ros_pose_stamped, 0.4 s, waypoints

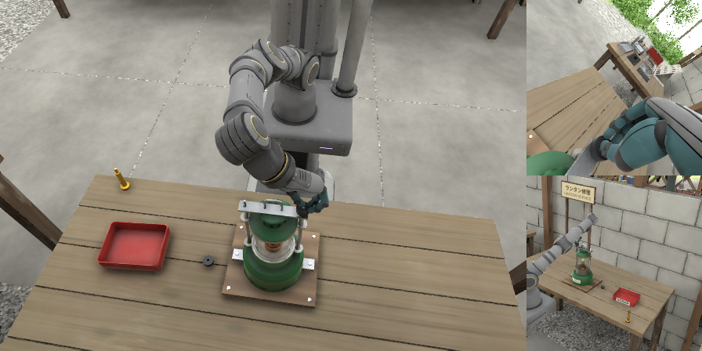R 547 58 303, 1 0 -100, -7 100 0, 4, tips 14 35 101, 18 52 105, 4 52 105. Base. Camera 907 44 868, -59 -11 -80, -15 99 -2
pose: {position: {x: 0.5472, y: 0.0576, z: 0.3029}, orientation: {x: -0.037, y: 0.999, z: 0.001, w: 0.006}}
gripper: {position: 0.0044}
thumb: {thumb_x: 0.0144, thumb_y: 0.0348, thumb_z: 0.1014}
index: {index_x: 0.0177, index_y: 0.0516, index_z: 0.1048}
middle: {middle_x: 0.0038, middle_y: 0.0522, middle_z: 0.1051}
base: {forward: 0.0000, left: 0.0000, turn_left: 0.000}

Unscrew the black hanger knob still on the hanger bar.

pose: {position: {x: 0.5469, y: 0.0556, z: 0.3000}, orientation: {x: -0.040, y: 0.999, z: -0.002, w: 0.001}}
gripper: {position: 0.0218}
thumb: {thumb_x: 0.0105, thumb_y: 0.0179, thumb_z: 0.1056}
index: {index_x: 0.0177, index_y: 0.0528, index_z: 0.1054}
middle: {middle_x: 0.0031, middle_y: 0.0524, middle_z: 0.1056}
base: {forward: -0.0002, left: 0.0001, turn_left: 0.001}
